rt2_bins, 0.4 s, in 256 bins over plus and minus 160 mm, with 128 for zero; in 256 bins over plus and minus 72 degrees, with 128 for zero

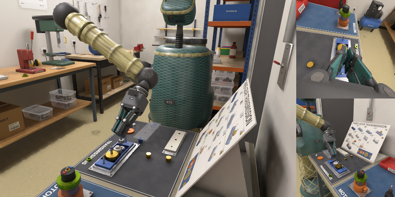R 649 -55 91, 72 -16 -67, -22 -98 0, 7. Camera 1208 270 429, -88 -35 -32, -37 93 1

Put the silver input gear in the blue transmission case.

0 128 128 123 128 128 128 255
